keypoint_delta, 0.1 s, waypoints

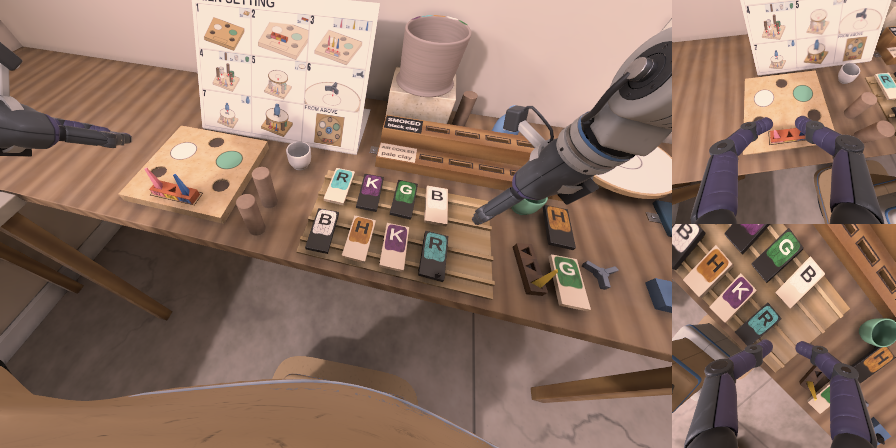R 237 345 258, -13 97 20, 86 1 51, 26, tips 0 -21 146, 0 21 147. L -357 288 368, 26 67 70, 94 0 -35, 25, tips 0 21 146, 0 -21 146. Base. Camera 480, 0 83 56, 100 0 0

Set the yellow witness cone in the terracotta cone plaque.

R500500501504500502497500497t500499500i500501500 L500499501504500498496500501t500500500i500500500 B488427455
